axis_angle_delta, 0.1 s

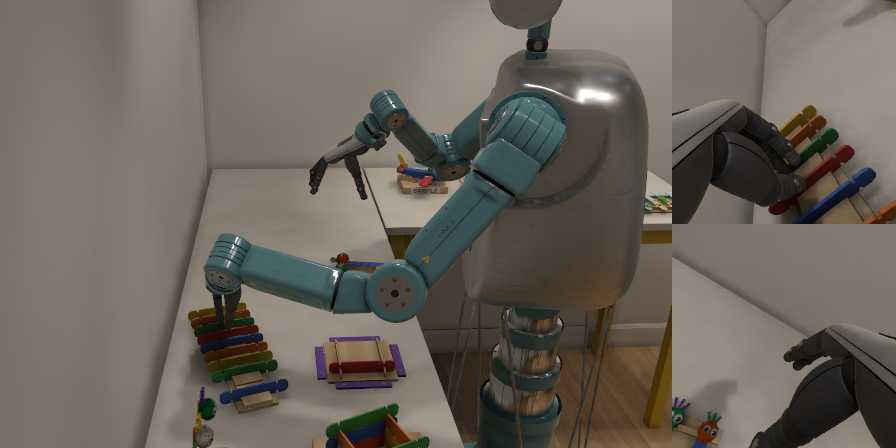R 456 -122 952, 0 0 -100, 100 0 0, 96, tips 15 -12 123, 21 106 124, 4 106 125. L 563 261 816, 5 -7 -100, -61 79 -8, 9, tips 15 -35 125, 23 -59 126, 6 -59 126. Base. Camera 56 1287 1508, 25 -88 -40, -96 -28 2

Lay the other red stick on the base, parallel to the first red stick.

right position: 0.0 0.0 0.0
left position: 0.0 0.0 -0.4; rotation: 0.01 -0.94 0.35 0.2; thumb: 0.0 0.0 0.0; index: 0.0 0.0 0.0; middle: 0.0 0.0 0.0
